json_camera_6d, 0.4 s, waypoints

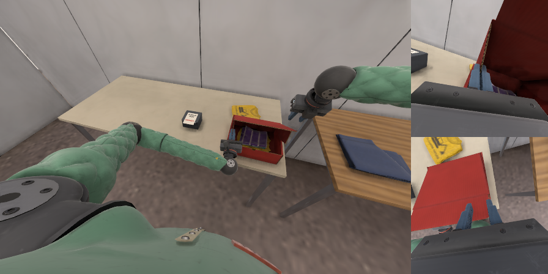R 382 -81 578, 11 34 94, 96 21 -19, 32. L 154 -31 774, 20 -83 52, 97 9 -23, 3. Base. Head 17 49. Camera 716, 0 -65 -76
{"right": {"position": [0.382, -0.081, 0.578], "rotation": [0.256, -0.919, 0.299, 0.961, 0.207, -0.186], "gripper": 0.032}, "left": {"position": [0.154, -0.031, 0.774], "rotation": [-0.141, -0.553, -0.821, 0.970, 0.090, -0.227], "gripper": 0.003}, "base": [0.000, 0.000, 0.000], "head": [0.299, 0.849]}

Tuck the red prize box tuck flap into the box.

{"right": {"position": [0.317, -0.084, 0.594], "rotation": [0.259, -0.909, 0.326, 0.960, 0.206, -0.187], "gripper": 0.032}, "left": {"position": [0.155, -0.031, 0.775], "rotation": [-0.144, -0.556, -0.819, 0.969, 0.087, -0.229], "gripper": 0.005}, "base": [0.000, 0.000, 0.001], "head": [0.297, 0.849]}
